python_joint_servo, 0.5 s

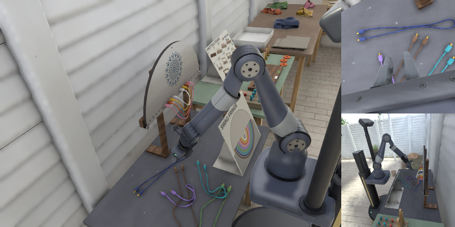R joints -26 35 106 -47 22 76, 502 145 187, 47 -8 -88, -15 -99 1, 23. Torso joints 511. Base. Camera 28 868 1040, 45 -69 -57, -87 -48 -10
arm.servo_j([-0.449, 0.607, 1.847, -0.820, 0.384, 1.323])
arm.gripper.move(0.023)
torso.move(0.511)
base.move(0.000, 0.000, 0.000)

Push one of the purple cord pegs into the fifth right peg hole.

arm.servo_j([-0.633, 0.881, 1.800, -1.324, 0.391, 2.080])
